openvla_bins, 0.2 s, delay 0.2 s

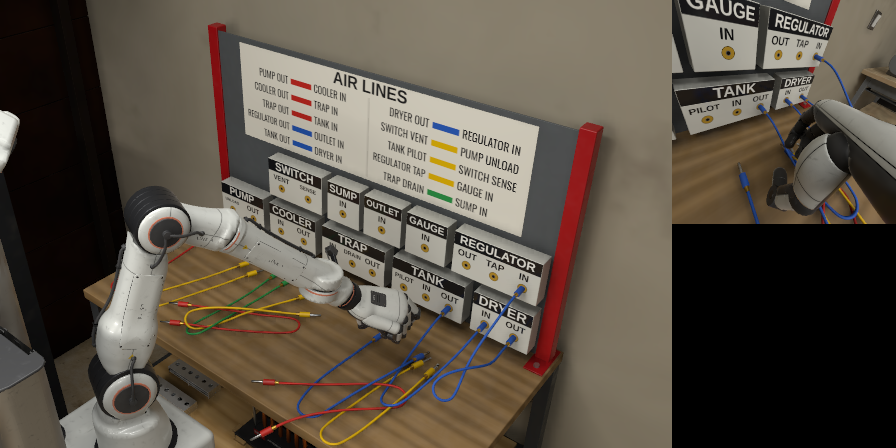R 126 249 1782, 10 58 80, 99 -4 -9, 22, tips 24 36 155, 24 97 157, 9 61 106, -14 57 94, -30 55 84. Base. Camera 1251, 0 -85 -53

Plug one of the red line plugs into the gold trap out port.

102 136 120 126 103 112 42 128 128 128 128 128 128 128 128 128 128 128 128 128 128 128 128 128 128
